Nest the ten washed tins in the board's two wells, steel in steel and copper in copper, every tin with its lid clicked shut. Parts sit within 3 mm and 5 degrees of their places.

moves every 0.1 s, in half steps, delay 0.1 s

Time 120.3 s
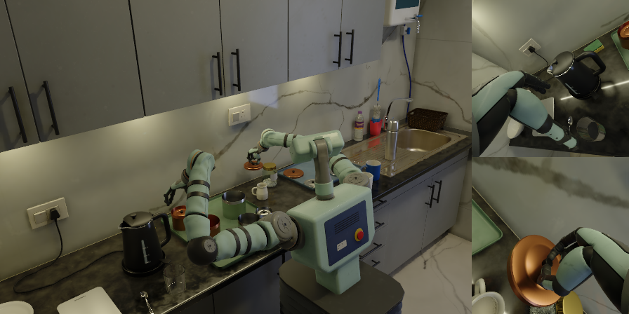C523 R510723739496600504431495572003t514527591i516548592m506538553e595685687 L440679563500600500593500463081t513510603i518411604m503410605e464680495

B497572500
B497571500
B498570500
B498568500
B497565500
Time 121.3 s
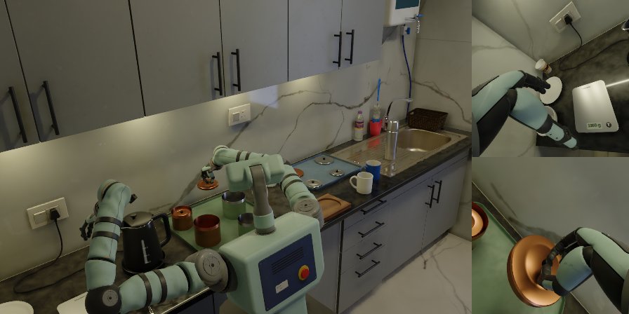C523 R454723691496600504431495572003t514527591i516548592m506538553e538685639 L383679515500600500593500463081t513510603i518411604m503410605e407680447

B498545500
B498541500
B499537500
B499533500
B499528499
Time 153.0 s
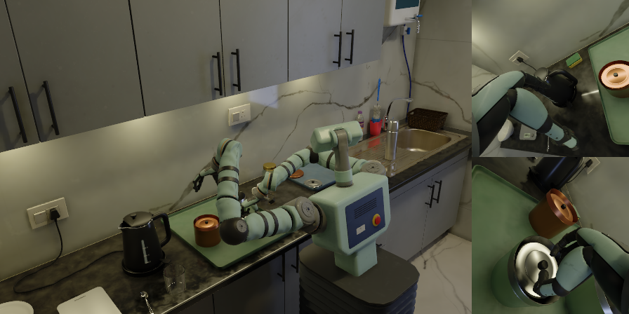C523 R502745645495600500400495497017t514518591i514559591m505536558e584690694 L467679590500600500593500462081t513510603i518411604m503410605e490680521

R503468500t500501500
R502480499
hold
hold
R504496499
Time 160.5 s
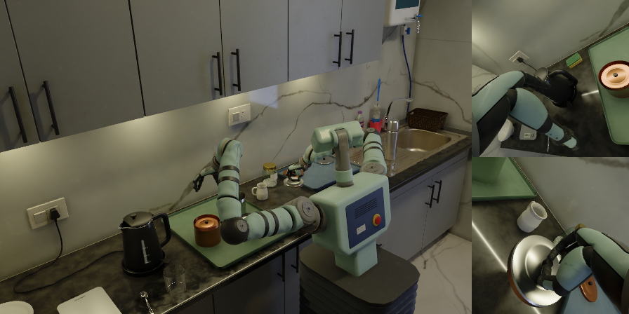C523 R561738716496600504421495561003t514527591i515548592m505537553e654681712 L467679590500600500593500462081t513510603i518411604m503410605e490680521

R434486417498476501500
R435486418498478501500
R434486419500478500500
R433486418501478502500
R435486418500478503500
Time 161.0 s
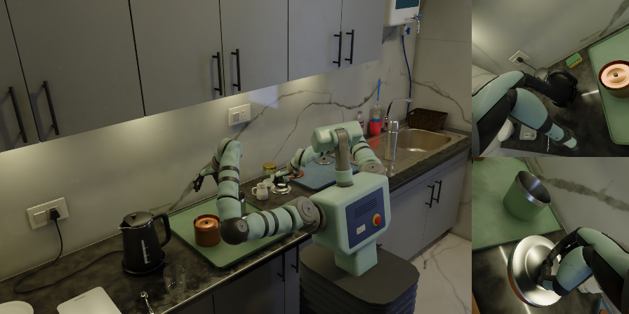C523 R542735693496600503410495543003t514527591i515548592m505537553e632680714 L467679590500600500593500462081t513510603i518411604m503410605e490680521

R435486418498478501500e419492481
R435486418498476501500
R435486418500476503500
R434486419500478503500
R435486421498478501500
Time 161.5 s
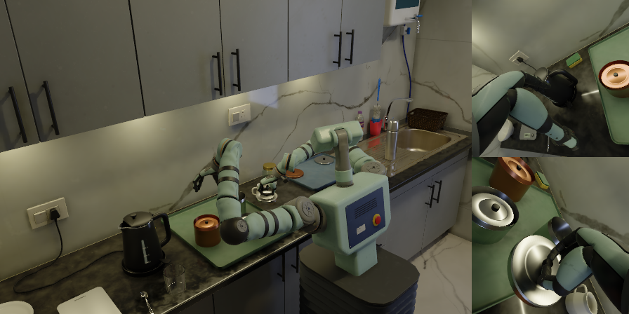C523 R523732670496600502403495522003t514527591i515548592m505537553e608679708 L467679590500600500593500462081t513510603i518411604m503410605e490680521

R435488421498478501500
R437494424500478503500
R443502430500480503500
R462512449500486503500
R479518473500490503500
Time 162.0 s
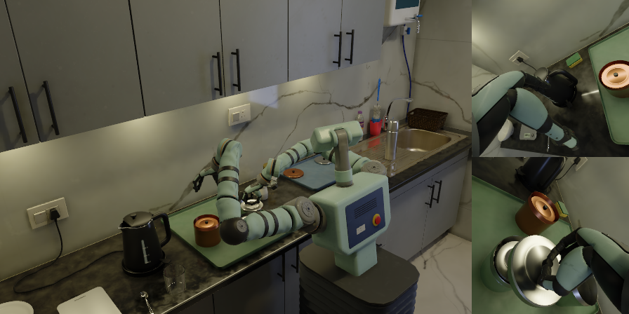C523 R505731648496600500400496502003t514527591i515548592m505537553e588681695 L467679590500600500593500462081t513510603i518411604m503410605e490679521

R493512490
Rt503515492i503486491m500501499
Rt503510495i502490494
Rt503508496i502491495
hold
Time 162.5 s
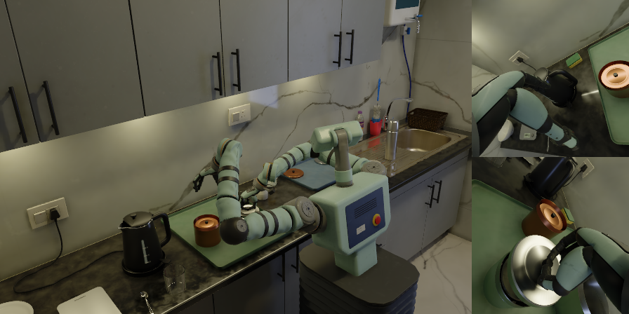C523 R502734645495600500400495497004t514527591i515548592m505538552e585684693 L467679590500600500593500462081t513510603i518411604m503410605e490679521

hold
R504496502
hold
Rt500510495i501490494
hold
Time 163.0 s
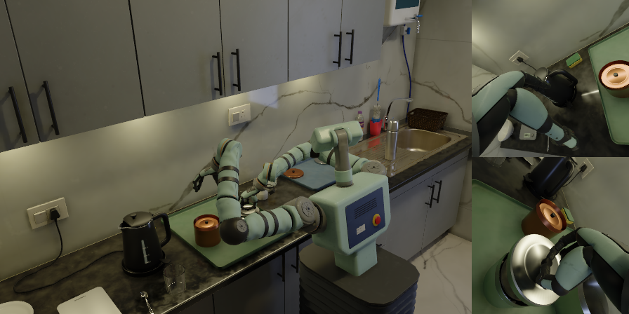C523 R502734645495600500400495497004t516527591i516548592m505538552e585684693 L467679590500600500593500462081t513510603i518411604m503410605e490679521

hold
R504508499t501511495
R506520501i502489493
R506526501t501512494
R504526499
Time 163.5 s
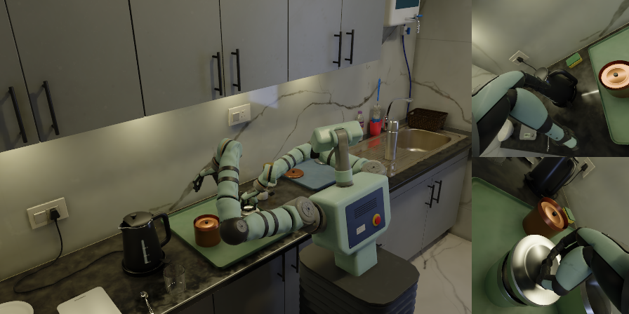C523 R502737645495600500400495497004t515527591i516548592m505538552e585685693 L467679590500600500593500462081t513510603i518411604m503410605e490679521

R503520500t502512494i499488492
R503514500
R504510499
R504510499
R503510500
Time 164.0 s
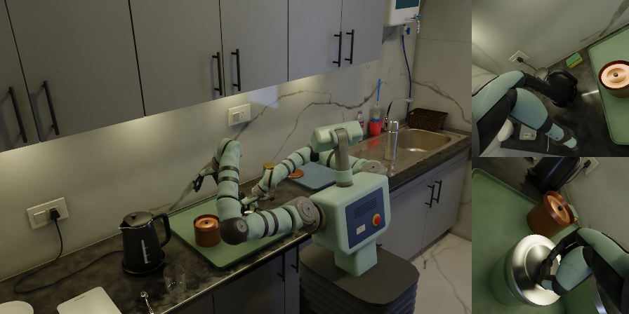C523 R503743645495600500400495497004t515527591i515548592m505538552e585689694 L467679590500600500593500462081t513510603i518411604m503410605e490679521

R503510500t502514493i503487492
R503514500t501515493i503486491
R503518500t502516492i504485490
Rt502518491i504483489
Rt501518490
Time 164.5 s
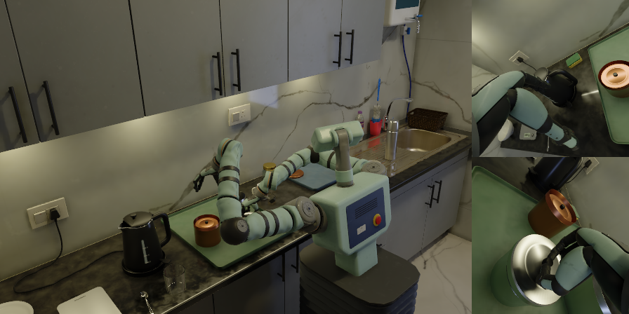C523 R503744645494600500400494497004t516527590i515549591m505538552e585691694 L467679590500600500593500462081t513510603i518411604m503410605e490679521

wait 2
R503506500
R503498500
R503494500
R503490500
R503476500
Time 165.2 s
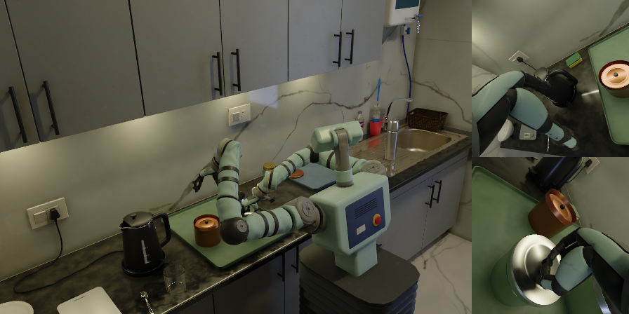C523 R502744645495600500400495497004t516527590i515548591m505538552e585690694 L467679590500600500593500462081t513510603i518411604m503410605e490679521

R503458500
R502436503500504500500
R500418510500506500500
R494406526500508500500
R488406542500510500500
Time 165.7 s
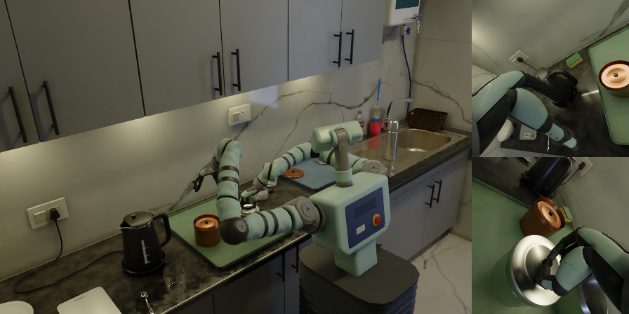C523 R502732647495600500400495500004t515527591i515548592m505538552e586683693 L467679590500600500593500462081t513510603i518411604m503410605e490679521

R481420560500510500500
R477434575501508502500
R474450584501508502500
R473462590500510500500
R472472593500510500500
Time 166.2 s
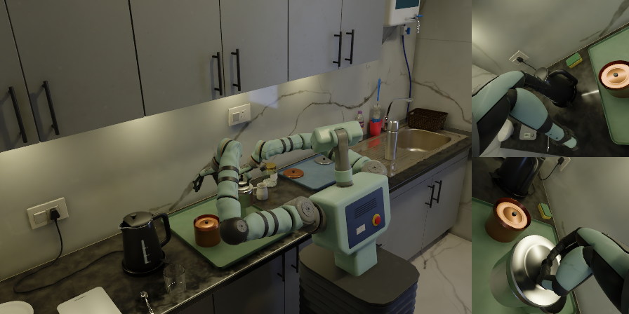C523 R495713664495600501400495508004t515527591i515548592m505538552e589676694 L467679590500600500593500462081t513510603i518411604m503410605e490679521

R471480591501508502500
R474498582501508502500
R479514568501508502500
R488524542501506502500
R497524517
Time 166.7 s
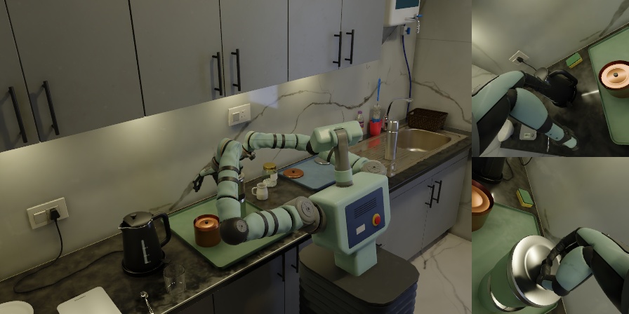C523 R487711688496600500401496516004t515527591i515548592m505538552e585680692 L467679590500600500593500462081t513510603i518411604m503410605e490679521

R501514502
hold
hold
hold
R504494499
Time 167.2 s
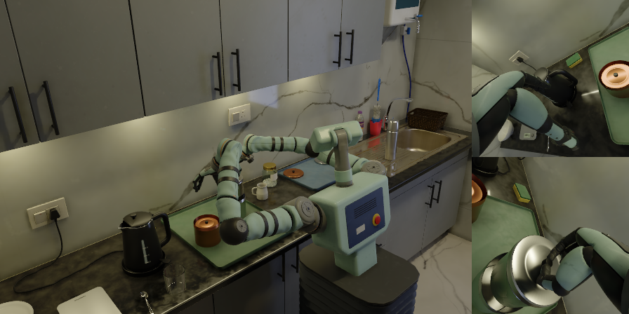C523 R486715690495600501402495517004t515527591i515548592m505538552e584683692 L467679590500600500593500462081t513510603i518411604m503410605e490680521

Rt503519488i504483487
R506494498
hold
hold
hold
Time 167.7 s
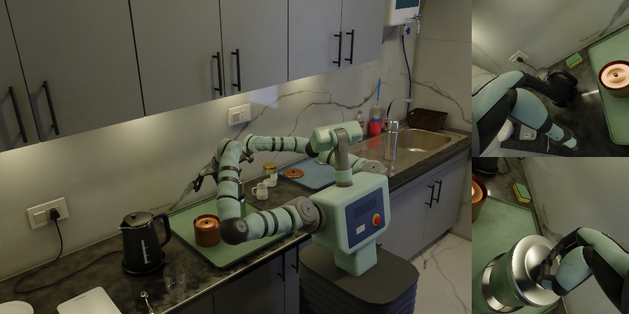C523 R486715690495600501402495517004t516527591i515548592m505538552e585683692 L467679590500600500593500462081t513510603i518411604m503410605e490679521

hold
hold
hold
R504502499503502500500
R504510499
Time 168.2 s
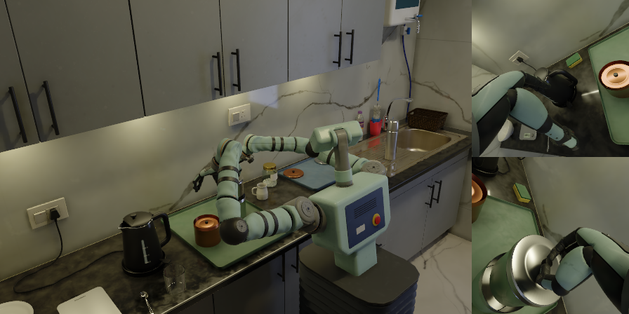C523 R486715690495600501402495517004t516527591i515548592m505538552e585683692 L467679590500600500593500462081t513510603i518411604m503410605e490679521

R503524498e498510501
R503538498e500518503
R504548499e499528506
R504554499e498530504
R504554499
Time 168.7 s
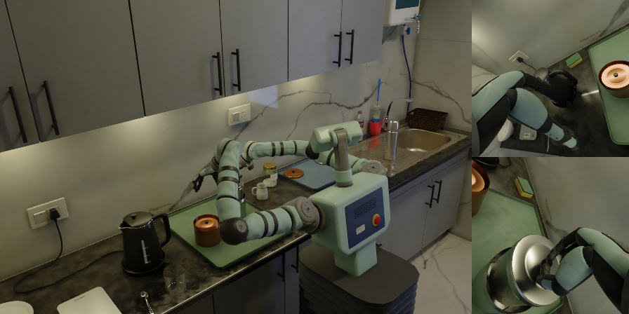C523 R486725690495600502402495518004t516527591i515548592m505538552e585687694 L467679590500600500593500462081t513510603i518411604m503410605e490680521

R504548499
R506540498
R504532499
R504526499
R504518499
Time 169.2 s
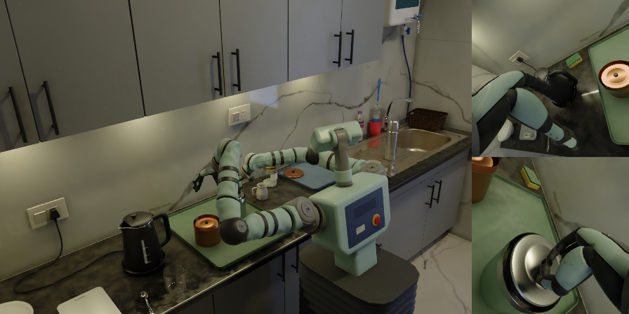C523 R486739690495600502402495518004t516527591i515548592m505538552e585694695 L467679590500600500593500462081t513510603i518411604m503410605e490680521

R503512498
R503506498
hold
R504498499
hold
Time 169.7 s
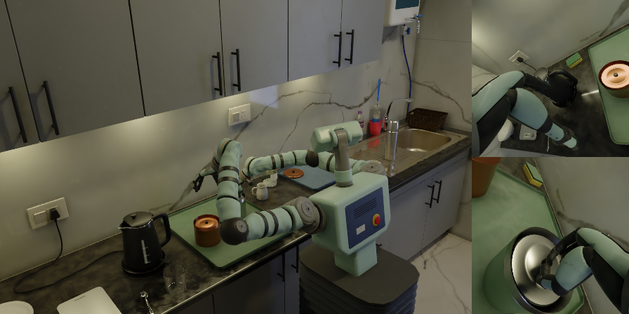C523 R486743690495600502402495518004t516527591i515548592m505538552e585696695 L467679590500600500593500462081t513510603i518411604m503410605e490680521

hold
Rt501510495i502490495
Rt500500501i500499500
Rt500499500i500501500
Rt499498500i499502500
R504496499t500498499i500502499
R504492499t500497500i500503500
R503486500t499492501i499510499m500499504
R503482500t498494500i498510499m500499505
R503476498i499507500
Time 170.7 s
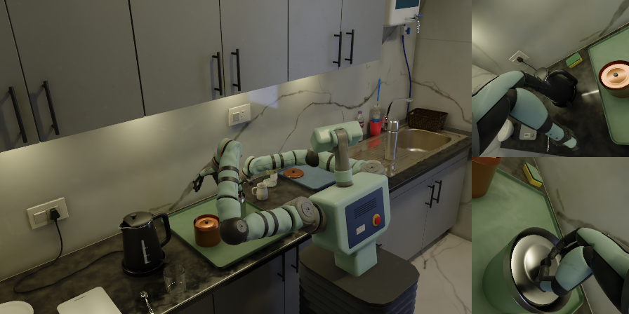C523 R486742690495600502402495518011t516522591i515553592m505538553e585696695 L467679590500600500593500462081t513510603i518411604m503410605e490680521

R503470498m500500505
R504466499t499500500m500500505
R504466499
R503476498m500500503
hold
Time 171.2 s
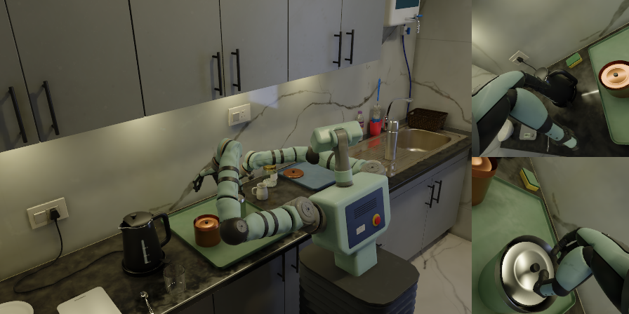C523 R486735690495600502402495518018t514518591i514560592m505537561e585692695 L467679590500600500593500462081t513510603i518411604m503410605e490680521

R503496500
hold
R506496501
R512484506
R520474518501502502500
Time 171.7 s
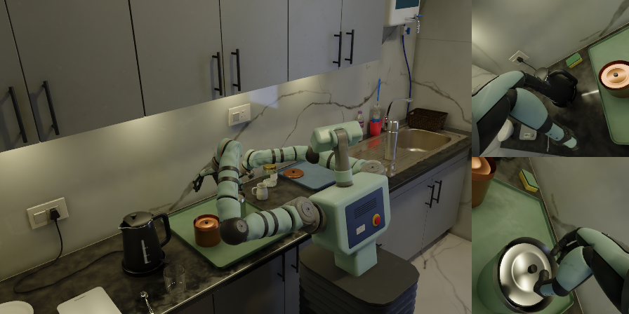C523 R486734690495600502402495518018t514519591i514560592m505537562e585692695 L467679590500600500593500462081t513510603i518411604m503410605e490680521

R539472541501508502500e532478524
R559476564500516500500
R570484575500518500500
R573492580499518498500
R573496583499520498500
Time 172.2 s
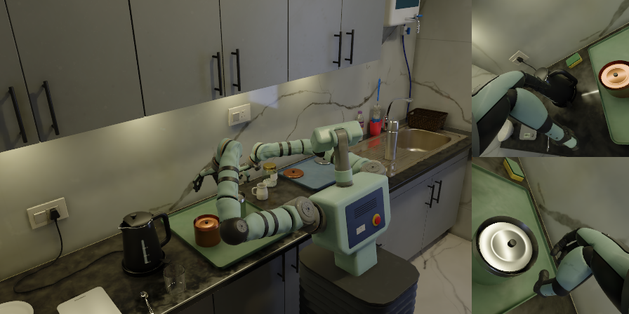C523 R498729704494600503404494528018t514519591i514560592m505537562e597687703 L467679590500600500593500462081t513510603i518411604m503410605e490679521

R573498583500520500500
R575498582500520500500
R575498582499520498500
R575496582499520498500
R573498580500520500500e551496513
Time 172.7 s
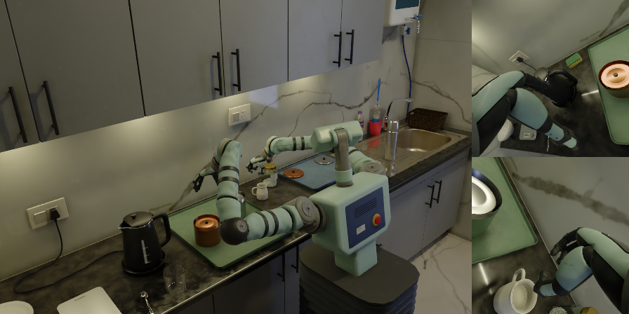C523 R517729727495600504411494546018t514519591i514560592m505537562e615687712 L467679590500600500593500462081t513510603i518411604m503410605e490680521

R572498582500520500500
R573496583500520500500
R575496582500520500500
R575498582500520500500
R575498582500520500500
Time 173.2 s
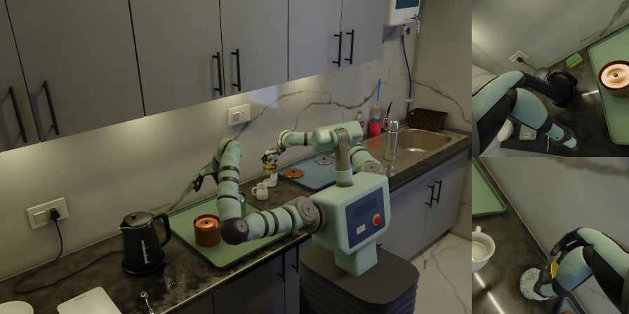C523 R537729751495600504422494562018t514519591i514560592m505537562e629687715 L467679590500600500593500462081t513510603i518411604m503410605e490680521

R575498582502520499500
R572498582502520499500
R572498582500520500500e513506501
R572504582500520500500e507508500
R571510580500520500500e498514501
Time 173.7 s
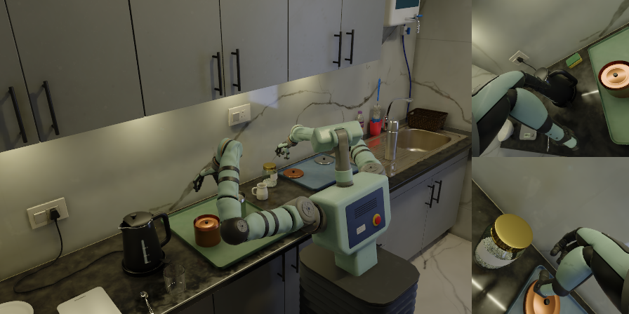C523 R557729774496600504435495576018t514519591i514560592m505537562e637689716 L467679590500600500593500462081t513510603i518411604m503410605e490680521

R566530573502520499500e491522501
R558554562503520500500e488530504
R541574545503518500500
R524584527502518499500
R511570512502514499500
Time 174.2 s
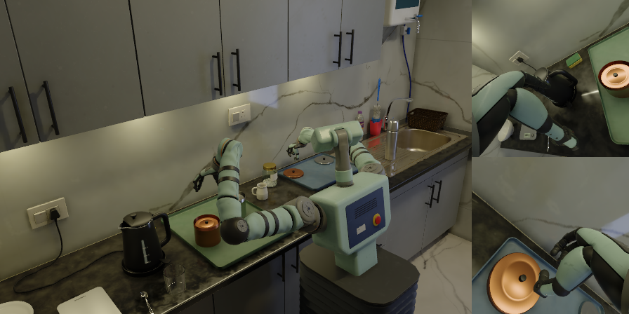C523 R573741793497600505450494586018t514519591i514560592m505537562e636695716 L467679590500600500593500462081t513510603i518411604m503410605e490680521

R503548500500510500500
R500522497
R502504496
hold
hold
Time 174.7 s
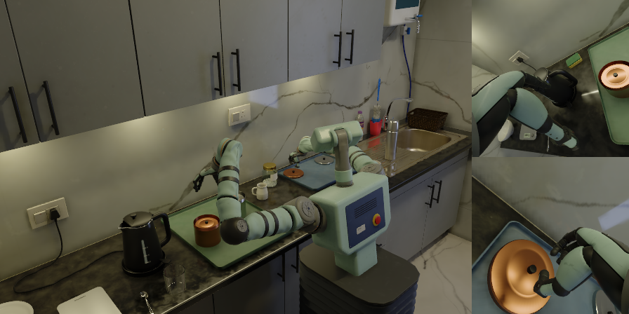C523 R574753795498600504457495590018t514519591i514560592m505537562e634701716 L467679590500600500593500462081t513510603i518411604m503410605e490680521

hold
hold
R498496497
hold
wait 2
R502510496t501505500i501495500
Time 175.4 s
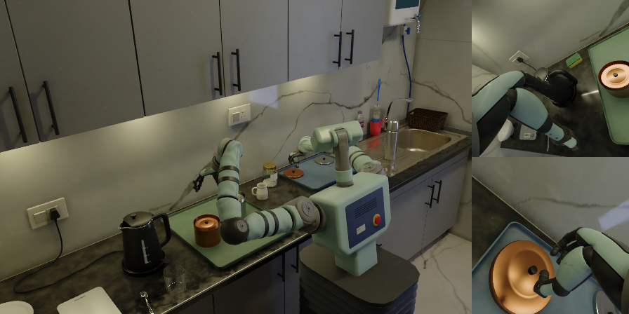C523 R574753795498600505457495590018t514519591i514560592m505537562e633701716 L467679590500600500593500462081t513510603i518411604m503410605e490680521

R502522496
R502530496i500495500
R502532496i500495500
R502526496t500501500i500495500
R502516496t500502500i501495500
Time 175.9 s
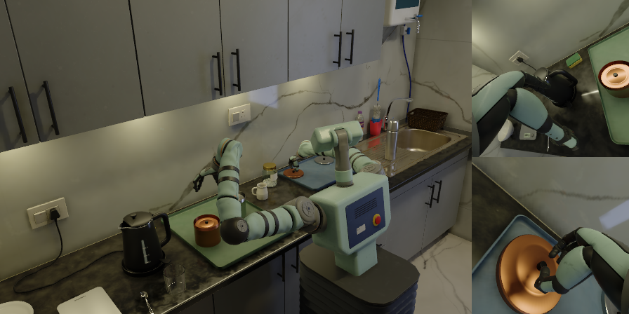C523 R574760794498600504457495590010t515523591i515554592m505537562e633704716 L467679590500600500593500462081t513510603i518411604m503410605e490680521

R503508498t500503500i501494500
R502502499t500503500i501495500
R500500497t500503500i500500499
Rt500502498i500496497
Rt501509495i502490494m500500498
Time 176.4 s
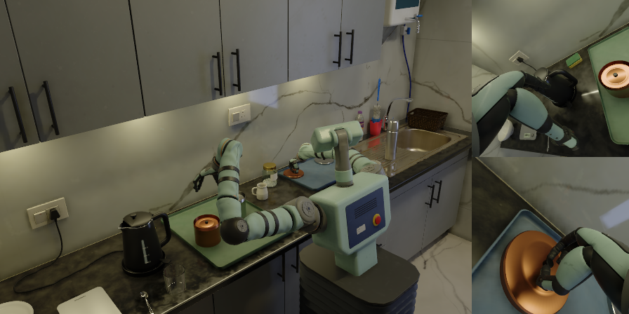C523 R574763794498600505457495590005t515526591i516549592m505537562e632706716 L467679590500600500593500462081t513510603i518411604m503410605e490680521

Rt502515491i503484490m500500497
Rt502517490i503483489
Rt502519490i502483489m500500497
R502494496
R503480498m500500497
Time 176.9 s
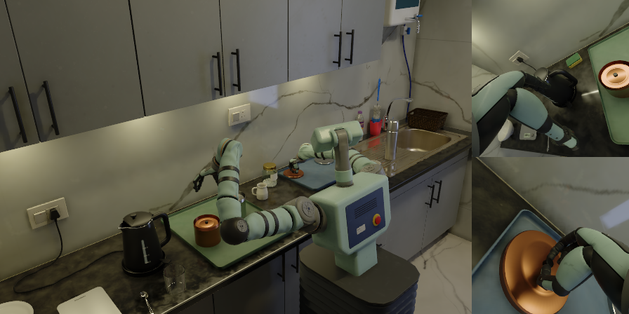C523 R574763794498600505457495590003t514526591i516548592m505537559e632706716 L467679590500600500593500462081t513510603i518411604m503410605e490680521

R503460498501498502500t503519489i504482488
R503432498501492502500
R501408494500486500500m500500498
R498396490500484500500
R491396480500482500500e504452499
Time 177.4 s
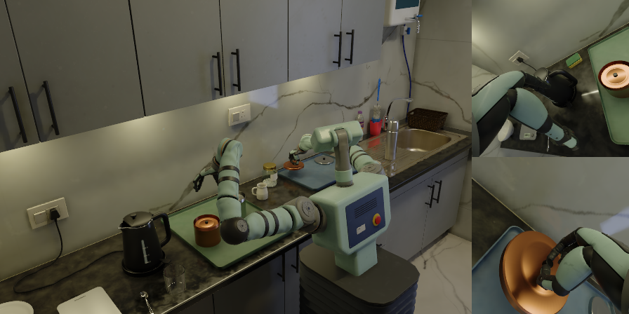C523 R574749794497600505452494587003t515526591i515547592m505537556e636700716 L467679590500600500593500462081t513510603i518411604m503410605e490680521

R476404463500482500500m500500498
R463418443500482500500
R451444427500482500500
R444466417497482500500
R441484412497482500500
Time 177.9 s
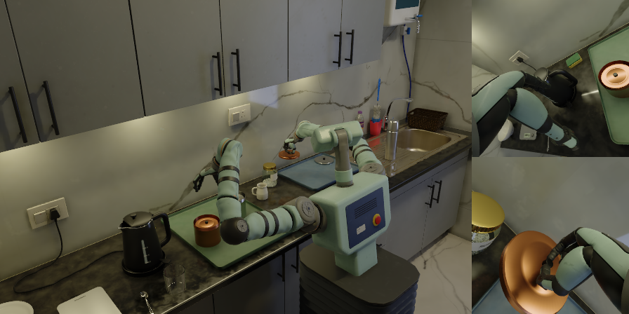C523 R564726780496600505436494577003t515526591i515547592m505537553e640688716 L467679590500600500593500462081t513510603i518411604m503410605e490680521

R437494410500482500500
R437498410498482501500e484490499
R439496409498482501500
R439496409498482501500
R439496409498482501500
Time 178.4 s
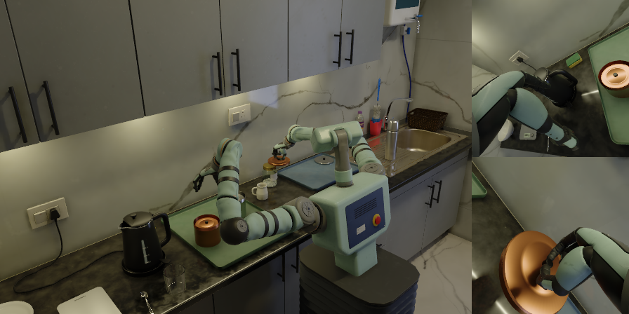C523 R547725755496600505424494565003t515526591i515547592m505537553e638685715 L467679590500600500593500462081t513510603i518411604m503410605e490680521

R440496410500482500500
R438496412499482498500
R438496412497482500500
R440496410498482501500e450492491
R440496410501482502500
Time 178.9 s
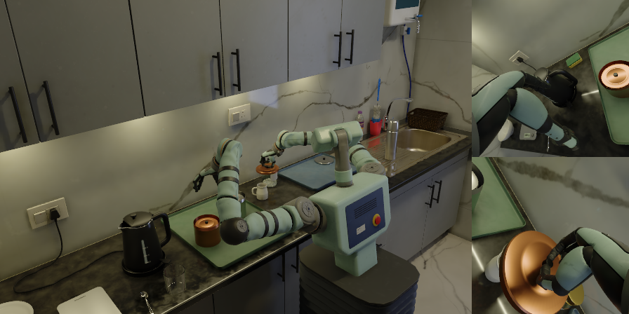C523 R531724733496600503415495552003t515526591i515547592m505537553e627684714 L467679590500600500593500462081t513510603i518411604m503410605e490680521

R440496410500482500500
R440496410498482501500
R441496412498482501500
R441496412500482500500
R441494412500484500500
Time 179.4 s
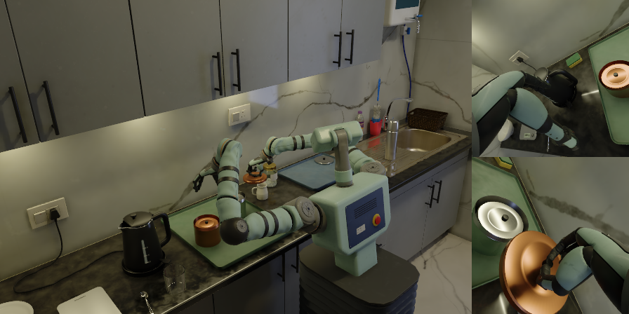C523 R511724705496600502406495535003t515526591i515547592m505537553e611682710 L467679590500600500593500462081t513510603i518411604m503410605e490680521

R442496411500482503500
R442496411500482503500
R441496412500482500500
R442498414500482500500
R444504417500484503500e440508449
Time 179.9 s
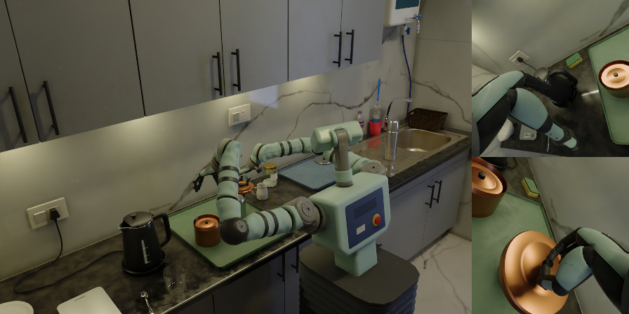C523 R494724681496600502402496519003t515526591i515547592m505537553e592683699 L467679590500600500593500462081t513510603i518411604m503410605e490680521

R450512425500486503500
R465518446501488502500
R482520471500492503500
R495512489500496503500
hold
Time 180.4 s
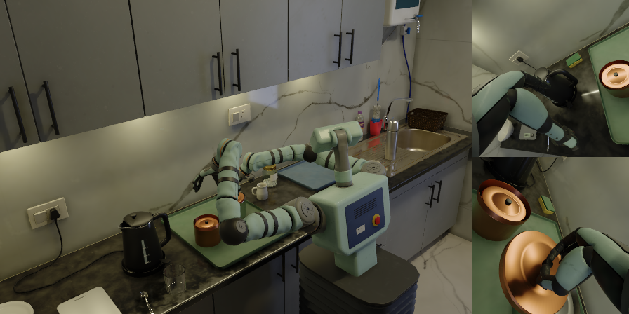C523 R484729666495600501400495508003t515526591i515547592m505537553e580687688 L467679590500600500593500462081t513510603i518411604m503410605e490680521

hold
hold
hold
hold
R506498501t501519488i504483487m500501499
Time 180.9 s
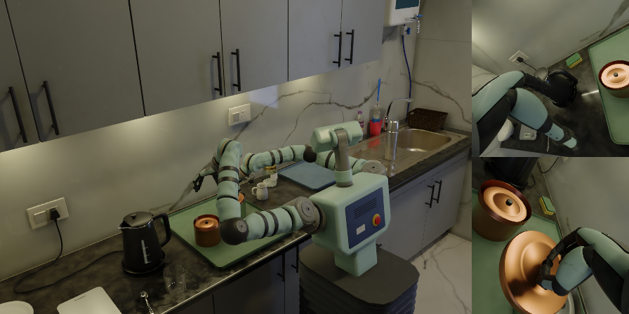C523 R484729665495600501400495508003t515526591i515547592m505537553e580687688 L467679590500600500593500462081t513510603i518411604m503410605e490680521

hold
R506496501
hold
hold
B500501500
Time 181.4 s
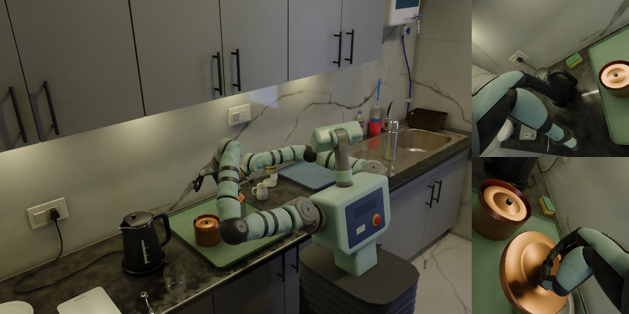C523 R484729666495600501400495508004t514527591i515548592m505538552e580687688 L467679590500600500593500462081t513510603i518411604m503410605e490680521

B498508500
B496521500
B493535500
B491547500
B490553500
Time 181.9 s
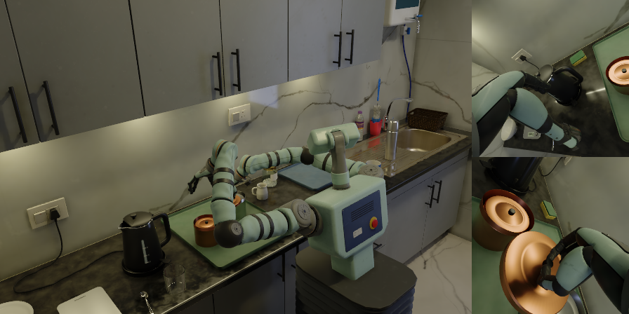C523 R477729658494600500400494508004t514527591i515548592m505538552e574687681 L461678582499600499593500462081t513510603i518411604m503410605e484680514

B489554500
B490550500
B492542500
B494530500
B497515500
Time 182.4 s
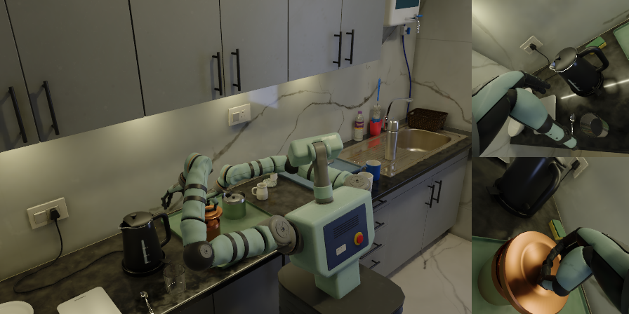C523 R458730636495600501400495508004t514527591i515548592m505538552e556687661 L441679560500600500593500462081t513510603i518411604m503410605e466679494

hold
hold
hold
hold
hold
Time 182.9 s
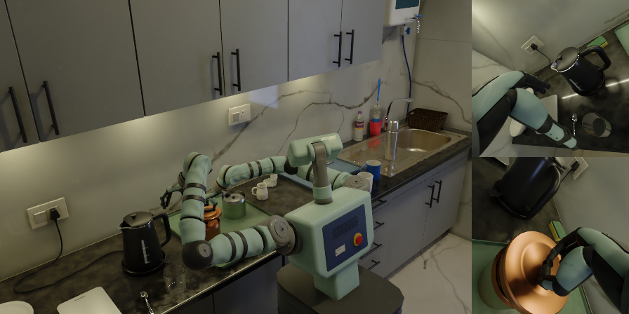C523 R458729636494600501400494508004t514527591i515548592m505538552e554687658 L441679560500600500593500462081t513510603i518411604m503410605e463679491

hold
hold
hold
R502496506
R497496507 L503496498
